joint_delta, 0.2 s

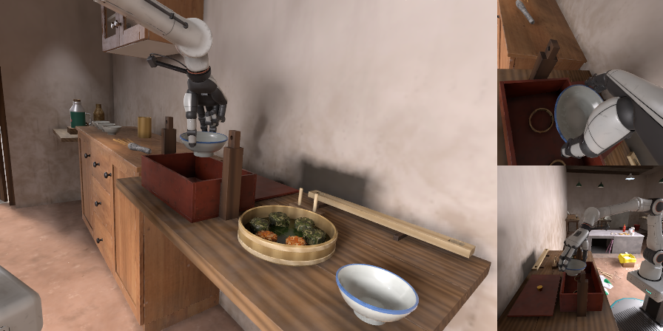R joints 10 10 93 10 55 -58, 676 -17 184, 0 -1 -100, 93 37 -1, 136, tips 20 9 179, 33 177 162, 4 170 175, -13 47 95, -28 48 89. Torso joints 368. Base. Camera -16 -585 307, 85 47 -22, 50 -86 8

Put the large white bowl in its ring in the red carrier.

R464476544514477506492t500515500i500500500m501487504r500500500l501500500 B500500500
